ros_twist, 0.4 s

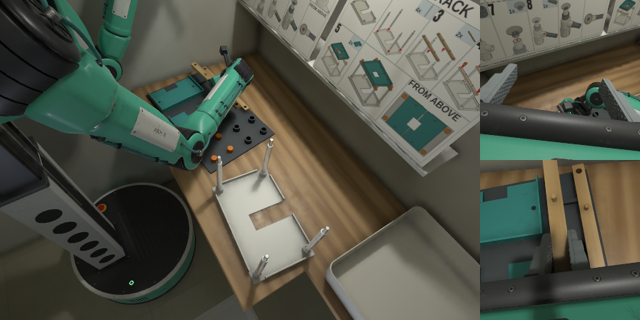R 552 139 872, -7 70 -71, 99 10 1, 21. L 556 155 1233, 75 -45 -48, -54 -84 -6, 110. Base. Camera 137 -609 1610, 34 44 -83, 84 -54 6

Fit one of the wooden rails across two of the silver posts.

right_twist: {linear: {x: -0.033, y: -0.074, z: 0.054}, angular: {x: 0.01, y: 0.00, z: -0.03}}
right_gripper: {position: 0.000}
left_twist: {linear: {x: 0.000, y: 0.001, z: 0.000}, angular: {x: 0.00, y: 0.00, z: 0.00}}
left_gripper: {position: 0.110}
cmd_vel: {linear: {x: 0.000, y: 0.000}, angular: {z: 0.000}}
